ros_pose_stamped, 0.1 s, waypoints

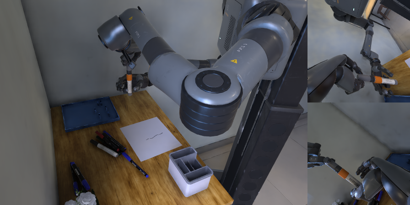R 470 27 188, 3 100 5, 100 -4 3, 42, tips 17 17 124, 26 75 125, 6 75 125, -13 40 64. L 470 30 302, 36 -45 -82, 55 81 -20, 3, tips 18 -34 123, 25 -61 125, 6 -45 63, -14 -43 57. Base. Camera 306 766 625, 6 -83 -56, -99 -11 5
right_pose: {position: {x: 0.4700, y: 0.0268, z: 0.1878}, orientation: {x: -0.488, y: -0.486, z: -0.529, w: 0.496}}
right_gripper: {position: 0.0418}
right_thumb: {thumb_x: 0.0166, thumb_y: 0.0169, thumb_z: 0.1236}
right_index: {index_x: 0.0261, index_y: 0.0754, index_z: 0.1245}
right_middle: {middle_x: 0.0056, middle_y: 0.0750, middle_z: 0.1247}
right_ring: {ring_x: -0.0131, ring_y: 0.0399, ring_z: 0.0637}
left_pose: {position: {x: 0.4696, y: 0.0299, z: 0.3023}, orientation: {x: 0.252, y: 0.920, z: -0.177, w: 0.243}}
left_gripper: {position: 0.0027}
left_thumb: {thumb_x: 0.0176, thumb_y: -0.0339, thumb_z: 0.1229}
left_index: {index_x: 0.0248, index_y: -0.0609, index_z: 0.1246}
left_middle: {middle_x: 0.0056, middle_y: -0.0453, middle_z: 0.0631}
left_ring: {ring_x: -0.0135, ring_y: -0.0426, ring_z: 0.0565}
base: {forward: 0.0000, left: 0.0000, turn_left: 0.000}

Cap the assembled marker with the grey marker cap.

right_pose: {position: {x: 0.4695, y: 0.0260, z: 0.1887}, orientation: {x: -0.488, y: -0.489, z: -0.527, w: 0.495}}
right_gripper: {position: 0.0432}
right_thumb: {thumb_x: 0.0164, thumb_y: 0.0169, thumb_z: 0.1236}
right_index: {index_x: 0.0258, index_y: 0.0760, index_z: 0.1244}
right_middle: {middle_x: 0.0056, middle_y: 0.0755, middle_z: 0.1247}
right_ring: {ring_x: -0.0131, ring_y: 0.0399, ring_z: 0.0667}
left_pose: {position: {x: 0.4696, y: 0.0300, z: 0.3019}, orientation: {x: 0.252, y: 0.920, z: -0.177, w: 0.243}}
left_gripper: {position: 0.0000}
left_thumb: {thumb_x: 0.0219, thumb_y: -0.0506, thumb_z: 0.1171}
left_index: {index_x: 0.0228, index_y: -0.0432, index_z: 0.1176}
left_middle: {middle_x: 0.0056, middle_y: -0.0440, middle_z: 0.0645}
left_ring: {ring_x: -0.0134, ring_y: -0.0426, ring_z: 0.0564}
base: {forward: 0.0005, left: 0.0000, turn_left: 0.000}
